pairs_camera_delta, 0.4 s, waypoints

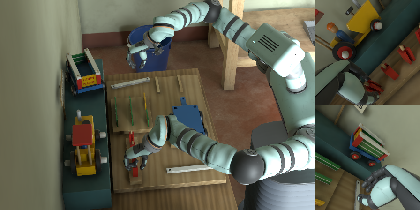R -75 -145 1944, 1 75 66, -97 -14 17, 14, tips 13 26 104, 18 53 105, 3 53 105. L -71 200 1685, 0 75 67, 99 -9 10, 15, tips 13 -20 104, 13 -58 105, 6 -36 63. Base. Camera 1339, 0 -75 -66

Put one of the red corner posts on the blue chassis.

R: position x=+0 y=+0 z=+0 grip=+1 thumb thumb_x=+0 thumb_y=+0 thumb_z=+0 index index_x=+0 index_y=+0 index_z=+0 middle middle_x=+0 middle_y=+0 middle_z=+0 | L: position x=+0 y=+0 z=+0 grip=-9 thumb thumb_x=+0 thumb_y=-6 thumb_z=+0 index index_x=+0 index_y=+8 index_z=+0 middle middle_x=+0 middle_y=+0 middle_z=+0 | base forward=+0 left=+0 turn_left=+0.0
